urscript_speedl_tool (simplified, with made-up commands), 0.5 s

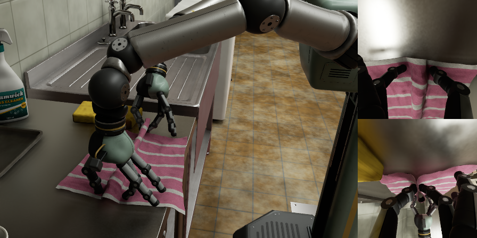R -73 485 920, -14 75 -64, 98 0 -22, 0, tips 0 -7 146, 23 78 145, 0 9 148, -23 78 145. L -122 506 658, -1 100 -2, -97 0 25, 45, tips 0 33 145, 23 -102 130, 0 -29 146, -23 -102 129. Camera 529, 2 45 89, 100 -4 0

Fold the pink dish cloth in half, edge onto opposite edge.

right: speedl(in_tool([0.000, 0.000, 0.000, 0.00, 0.00, 0.00]), a=5)
right: rq_move(255)
right: set_thumb([0.000, 0.000, 0.000])
right: set_index([0.000, 0.000, 0.000])
right: set_middle([0.000, 0.000, 0.000])
right: set_ring([0.000, 0.000, 0.000])
left: speedl(in_tool([0.001, 0.000, 0.001, 0.00, 0.00, 0.00]), a=5)
left: rq_move(184)
left: set_thumb([0.000, -0.008, 0.001])
left: set_index([0.000, 0.000, 0.000])
left: set_middle([0.000, 0.005, 0.000])
left: set_ring([0.000, 0.000, 0.000])
